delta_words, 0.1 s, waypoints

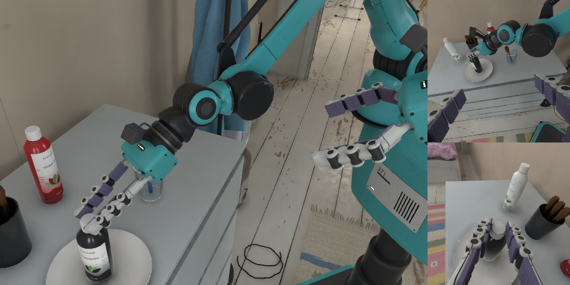R -177 458 402, -64 54 -55, -65 -1 76, 26. L 164 281 409, -75 58 32, 37 -4 93, 116. Camera 1618, 3 60 80, 100 -5 0

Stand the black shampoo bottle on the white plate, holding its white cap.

R right 1 tipaway 0 close 26 L near 1 tipaway 0
